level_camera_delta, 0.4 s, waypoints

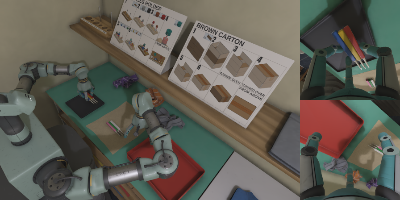R 4 849 587, 0 100 0, -71 0 70, 142, tips 0 -82 147, 71 41 147, -71 41 147. L -386 992 977, 0 100 0, 67 0 74, 39, tips 0 34 147, 19 -16 144, -18 -15 144. Base. Camera 1043, 4 71 70, 100 -6 0

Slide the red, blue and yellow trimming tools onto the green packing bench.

R500500500500500500500 L610475383500500500486t500487496i496508497m505507497 B500500500
